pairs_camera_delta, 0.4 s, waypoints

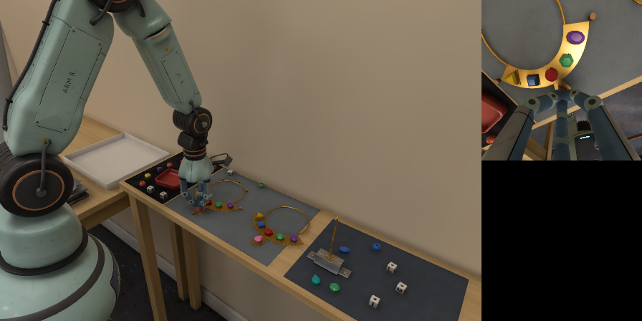R -119 115 946, 0 86 51, -17 50 -85, 0, tips 0 -6 147, 7 4 147, -6 4 148. Camera 608, 0 -86 -50

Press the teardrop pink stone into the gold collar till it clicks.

position x=+0 y=+17 z=+10 thumb thumb_x=+0 thumb_y=+6 thumb_z=-3 index index_x=-6 index_y=-4 index_z=-3 middle middle_x=+6 middle_y=-3 middle_z=-4
